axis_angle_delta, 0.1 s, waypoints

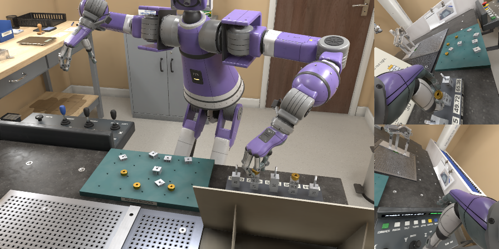R 350 -332 272, 0 0 -100, 95 -30 0, 96, tips 15 -12 123, 21 106 124, 4 106 125, -13 107 122. L 423 405 92, -2 0 -100, -83 56 1, 28, tips 15 -25 124, 23 -69 126, 7 -68 125, -10 -40 66. Camera 1225 640 695, -76 -44 -48, -50 87 -1

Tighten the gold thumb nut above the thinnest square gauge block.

right position: 0.0 0.0 0.0; rotation: -0.12 0.00 0.99 0.2
left position: 0.1 -0.1 0.1; rotation: -0.01 -0.03 1.00 11.0; gripper: 2.8; thumb: 0.0 0.0 0.0; index: 0.0 0.0 0.0; middle: 0.0 0.0 0.0; ring: 0.0 -0.1 -0.1
